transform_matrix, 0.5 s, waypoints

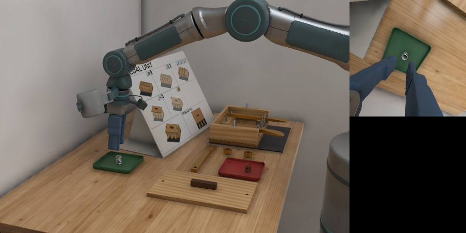R -19 768 65, -2 8 -100, -97 -23 0, 28. Base. Camera -1160 123 561, 89 35 -30, 38 -93 2
matrix: 0.227 -0.974 -0.017 -0.019 -0.970 -0.228 0.085 0.768 -0.086 -0.003 -0.996 0.065; gripper: 0.028
base: 0.000 0.000 0.000

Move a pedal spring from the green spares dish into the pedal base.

matrix: 0.236 -0.972 -0.018 -0.013 -0.968 -0.236 0.084 0.766 -0.085 -0.003 -0.996 0.019
